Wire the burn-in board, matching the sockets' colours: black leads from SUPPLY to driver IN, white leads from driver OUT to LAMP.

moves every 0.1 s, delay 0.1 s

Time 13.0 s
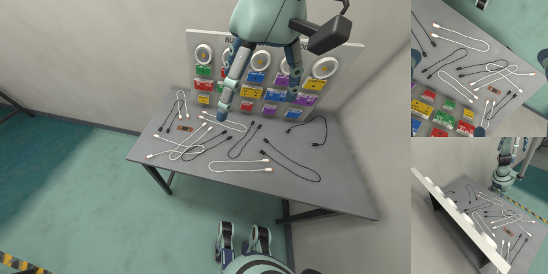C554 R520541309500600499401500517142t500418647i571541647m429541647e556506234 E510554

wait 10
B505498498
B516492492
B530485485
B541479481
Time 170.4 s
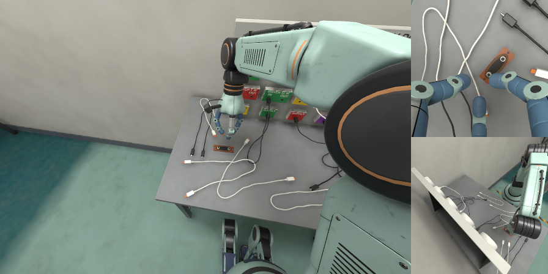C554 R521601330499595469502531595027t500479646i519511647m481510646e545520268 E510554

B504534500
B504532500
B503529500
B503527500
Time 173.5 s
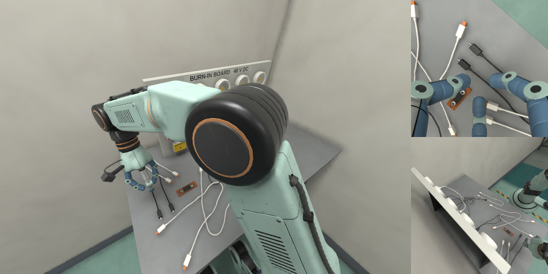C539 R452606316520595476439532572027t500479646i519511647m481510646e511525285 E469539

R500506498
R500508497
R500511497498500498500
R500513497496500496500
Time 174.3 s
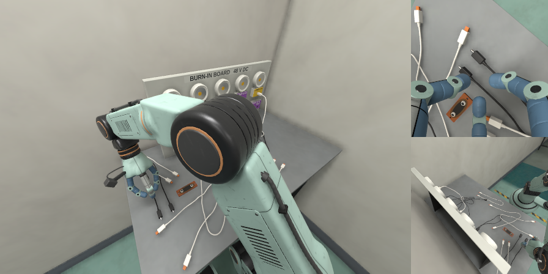C539 R452614314529589466442545568027t500479646i519511647m481510646e503531290 E469539

R501516499487500488500
R500516498488500489500
R500514499490500492500
R501510499494500495500
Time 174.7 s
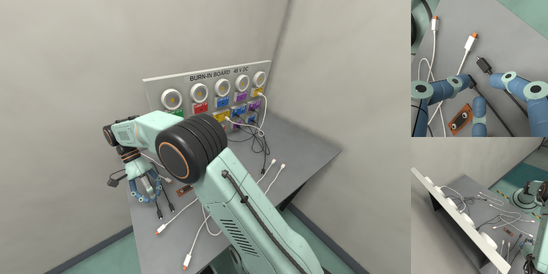C539 R453621312543575449452567557027t500479646i519511647m481510646e493544298 E469539

R501507499497500498500
R501504499
hold
hold
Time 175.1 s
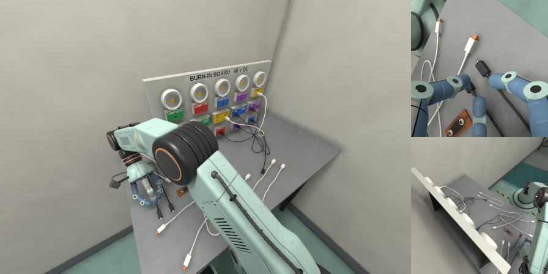C539 R453624312546569445455572553027t500479646i519511647m481510646e491549300 E469539

hold
R501501498500501499500
R503502495499501499500
R505504491498501499500
R507506487498502498500
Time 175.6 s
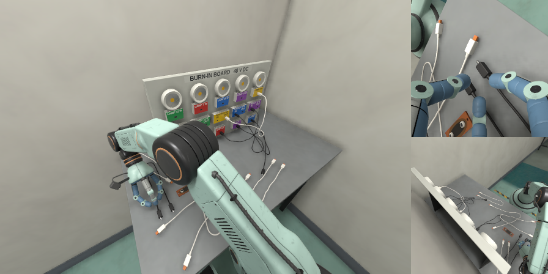C539 R454625311547569444456573553027t500479646i519511647m481510646e491548300 E469539

R508508486498503498500
R507509488498503498500
R505509492498502498500
R503507496
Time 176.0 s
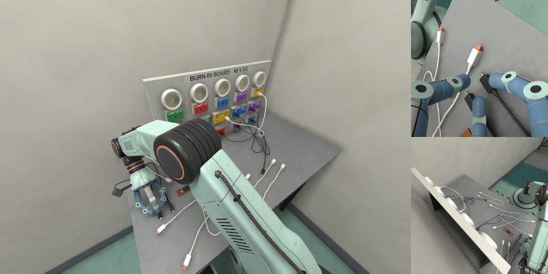C539 R457628305546566441460575552027t500479646i519511647m481510646e492546299 E469539

R501507499
R500507500
R500507500t500503499i495497498m505498498
R500505500t500504500i496498500m504498500
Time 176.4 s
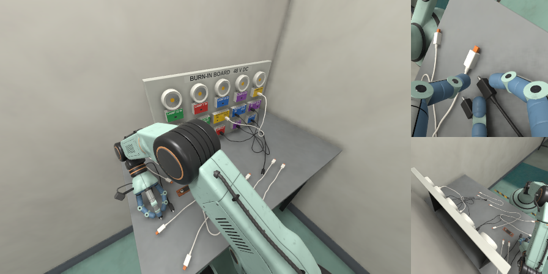C539 R458631304547565440461576552027t500479646i519511647m481510646e491547299 E469539

R500503500t500502499i496499499m503498499
R500503500t500505498i493497497m507497497
R500504500t500509496i488494494m512494494
R500503500t500509496i488495494m512495494
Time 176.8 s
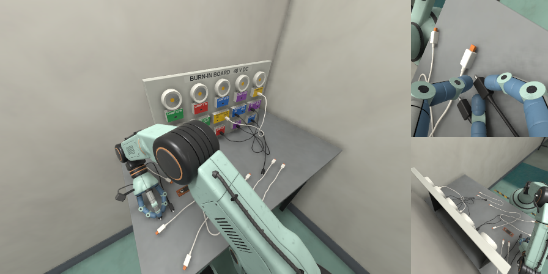C539 R458632304547565440461576552016t500483645i514507645m486507645e491548300 E469539

Rm511496495
Rt500500501i492500497m508499497
R500501500t500501500i489498495m511498495
R500500500t500502499
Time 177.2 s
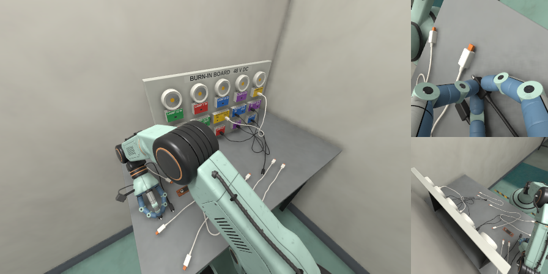C539 R458633304547565440461576552008t500490642i513503644m487503644e491548300 E469539

R500497500
R500492499
R500488499
R500487500
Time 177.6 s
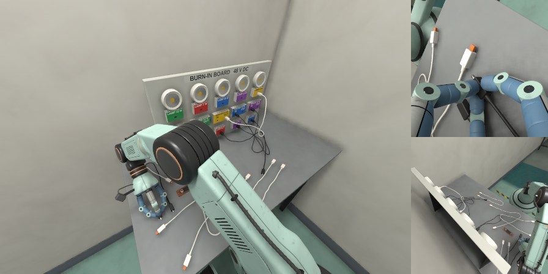C539 R458632304547565440461576552007t500491642i513503644m487503644e491548300 E469539

R500492500
R500497500
hold
hold
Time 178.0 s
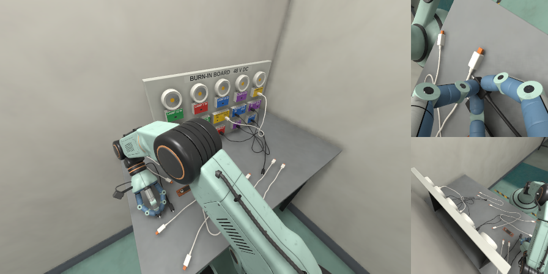C539 R458628304547565440461576552007t500491642i513503644m487503644e492546299 E469539

R500498501t500503498i486497493m513496493
R499495502t500506497i483495491m516495491
R499491504m517495491
R499486505
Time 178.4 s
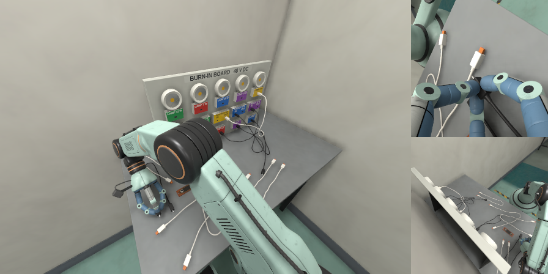C539 R457627305547565440461576552006t500492641i512503643m488503643e492546299 E469539

R501481506499496500500
R502477506499492501500
R506476505499485501500
R511477503499479502500i483495491
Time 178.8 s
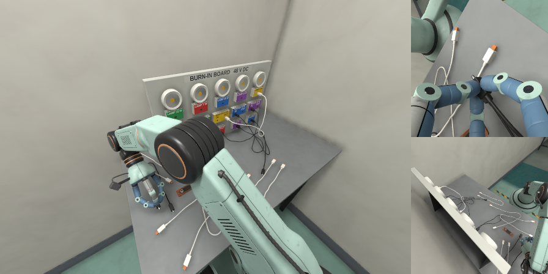C539 R458618307551565443456576547006t500492641i512503643m488503643e493545298 E469539

R515481499498475502500
R520485497498474501500m518495490
R523489495498473501500
R524492494497473501500i482496490
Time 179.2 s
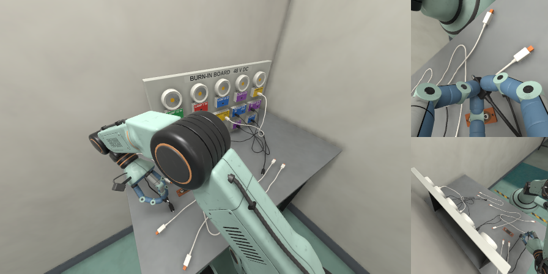C539 R465611308565565461441576529006t500492641i512503644m488503643e495539292 E469539

R524495495497474501500
R525497497498474501500t500504498
R524498502498474500500
R522498508497474500500m518496490
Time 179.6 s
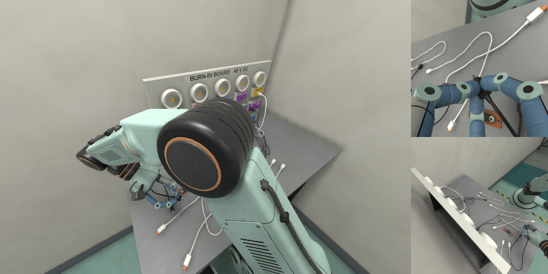C539 R477608307575566490434575496006t500492642i512503644m488503643e502529284 E469539

R518500515497473500500
R513501520497474500500
R508501523497474499500
R504502525498473499500
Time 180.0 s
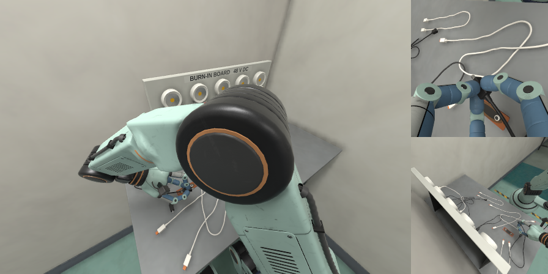C539 R484608315574566517442574467006t500492642i512503644m488503643e509523280 E469539

R502502525498474499500
R501503525498474498500
R499503525498474498500
R498503525499473498500
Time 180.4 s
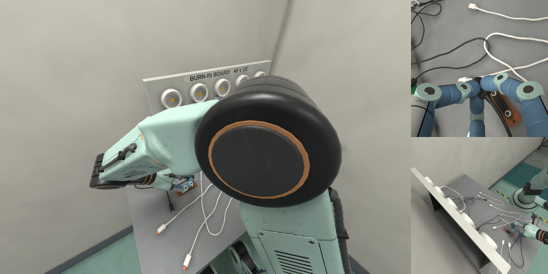C539 R485609327564565542462573444006t500492642i512503644m488503643e514521278 E469539

R499503525499473498500
R499503525499474498500
R498503525499474498500
R498503525499473498500i482497490
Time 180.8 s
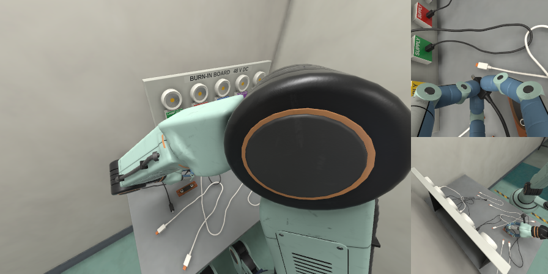C539 R483611339545564562489573432006t500492642i512503644m488503643e520518276 E469539

R498503526500473498500
R498504526500474497500
R497505525500474497500
R496506525499473496500m519497490
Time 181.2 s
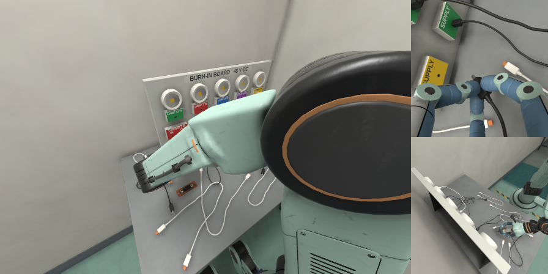C539 R482613350520564574520571433006t500492642i512503644m488503643e527515275 E469539

R495507525497473495500
R494508525495474494500i481496490
R493509524494474494500
R493509523495476495500
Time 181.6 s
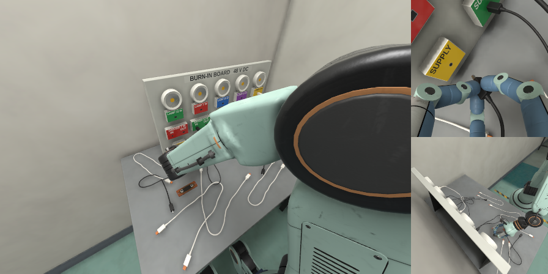C539 R478616361495568573551565443006t500492642i512503644m488503643e531514274 E469539

R494508519500483500500
R495507515504489504500
R497506509506495506500
R497504505507498506500i481497490
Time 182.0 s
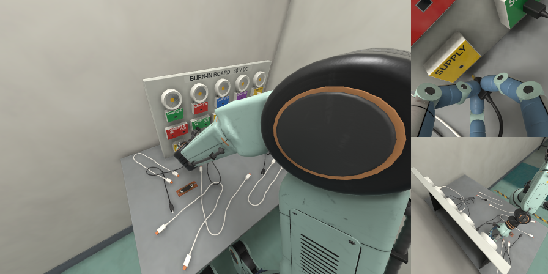C539 R475620367480568570563564456006t500492642i512503644m488503643e530515278 E469539

R497502502505499504500
hold
Rt500503498
hold
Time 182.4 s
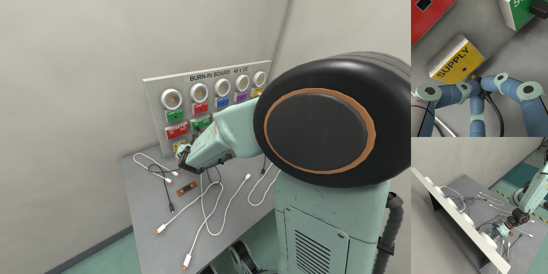C539 R474621369475562574560570461006t500493641i512503644m488503644e529516279 E469539

R499499501499500499500t500506497i477495487m522495487
R498499503496500497500t500511493i472491480m527492481
R495499505493499495500m528491480
R493499505497498497500i472491480
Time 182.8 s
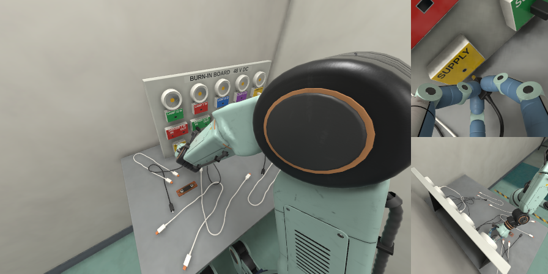C539 R474621370477566572562567459005t500494641i512503643m488503643e529516279 E469539

R493499505501498501500m528491480
R495499504502499502500i471491479
R497499504501499501500
R497500504
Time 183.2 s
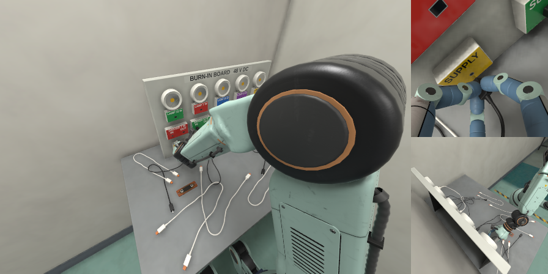C539 R471620372475566571563567460004t500494641i512503643m488503643e528517281 E469539

R498500504t500509494m529492480
R498500503
R498501504
R497502506t500508495
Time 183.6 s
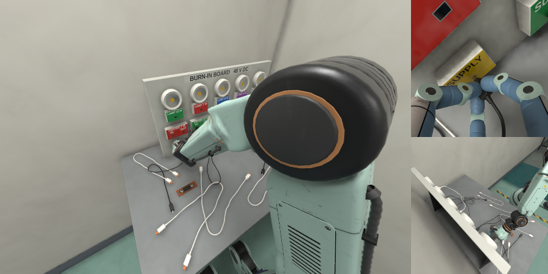C539 R470620373474566571563567460004t500494640i512503643m488504643e527517282 E469539

R496502507
R495502509
R494503511t500507496
R494504511m529491479
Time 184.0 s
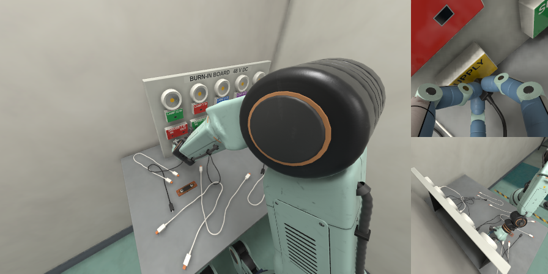C539 R469621375474566571563567460004t500495640i512504643m488504643e526518283 E469539

R494504511t500509494i474487481m526487481
R494504512
hold
hold
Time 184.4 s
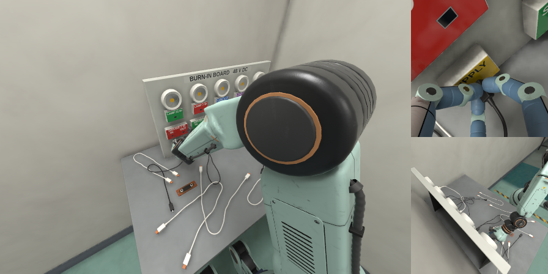C539 R469621376475566571563567460004t500496639i512506643m488505643e525518285 E469539

R497503507t500506496i480489487m520490487
R499502503t500502499i493496497m508496497
R501501500t500499500i501501500m500501500
R502500497t500498500i502502500m499502500
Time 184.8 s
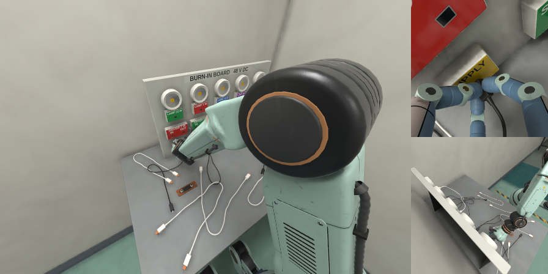C539 R469621375474566571563567460005t500495639i512505643m487504644e526518283 E469539

R504498494
R506495489i500501500m500501500
R508488481
R509483478t500499500
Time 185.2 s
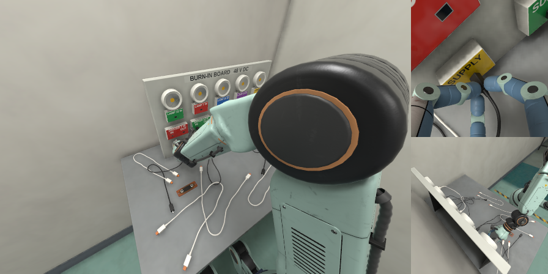C539 R471619371474566571563567461009t500493639i514507644m485506644e528517280 E469539

R506488485t500493504i502502502m499502501
Rt500490505i503503502m497503502
Rt500490505i504503502m497504502
Rt500493503
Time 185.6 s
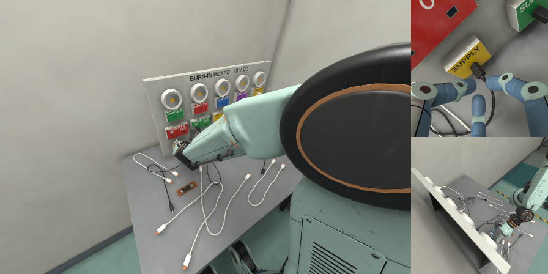C539 R473615366474566571563567461015t500487643i515508645m485507645e533514274 E469539

Rt500495502m498502501
R502499499497501497500i501501501
R501497497494501495500t500498501
R501495495495500496500
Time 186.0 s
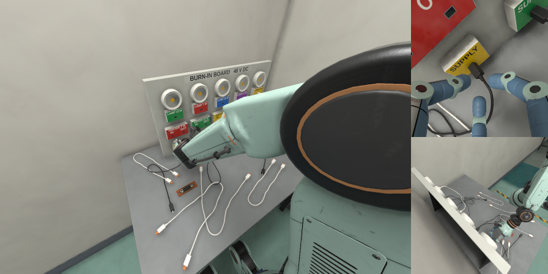C539 R474614365477568569565564458025t500479646i518510646m482510646e533514274 E469539

R502493493497500498500
R503491489499503501500
R503490486502508503500
R504489485501515503500
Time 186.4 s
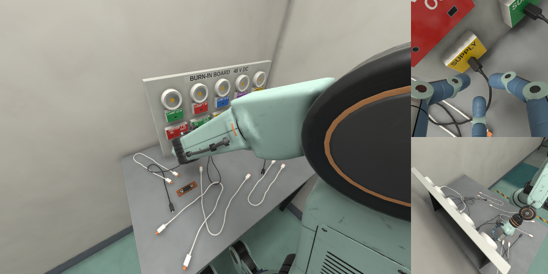C539 R475611361480571568564562454026t500479647i519511647m482510646e536512271 E469539

R504489485498522504500
R504491485496526503500
R503491485494527502500
R503492484494527502500
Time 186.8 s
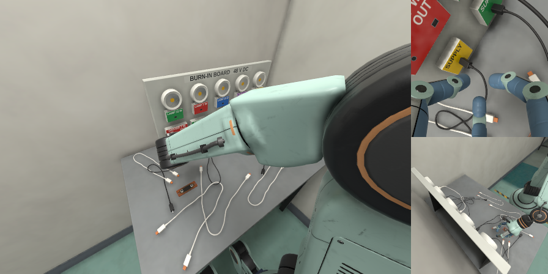C539 R477606355500572569542563435026t500479647i519511647m482510646e537512269 E469539

R504493484494527503500
R504494483495527503500
R504495483495527503500
R504495484496527503500
